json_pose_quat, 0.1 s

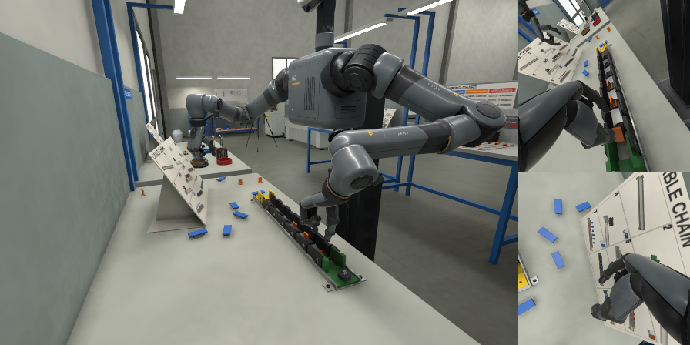R 452 -206 189, -47 -30 -83, 71 43 -56, 25, tips 17 17 123, 26 75 125, 6 44 75, -13 41 66. L 248 325 79, -2 0 -100, -26 97 0, 19, tips 17 -22 124, 26 -70 125, 6 -44 75, -13 -40 66. Base. Camera 578 838 410, -30 -91 -27, -95 32 -3
{"right": {"position": [0.452, -0.206, 0.189], "rotation": [0.138, -0.469, -0.833, 0.259], "gripper": 0.025, "thumb": [0.017, 0.017, 0.123], "index": [0.026, 0.075, 0.125], "middle": [0.006, 0.044, 0.075], "ring": [-0.013, 0.041, 0.066]}, "left": {"position": [0.248, 0.325, 0.079], "rotation": [0.009, 0.130, -0.991, 0.000], "gripper": 0.019, "thumb": [0.017, -0.022, 0.124], "index": [0.026, -0.070, 0.125], "middle": [0.006, -0.044, 0.075], "ring": [-0.013, -0.040, 0.066]}, "base": [0.000, 0.000, 0.000]}

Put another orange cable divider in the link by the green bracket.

{"right": {"position": [0.453, -0.206, 0.189], "middle": [0.006, 0.044, 0.074], "ring": [-0.013, 0.040, 0.066]}, "left": {"position": [0.249, 0.325, 0.082], "rotation": [0.003, 0.127, -0.992, 0.000], "thumb": [0.017, -0.023, 0.124], "index": [0.025, -0.070, 0.125]}}
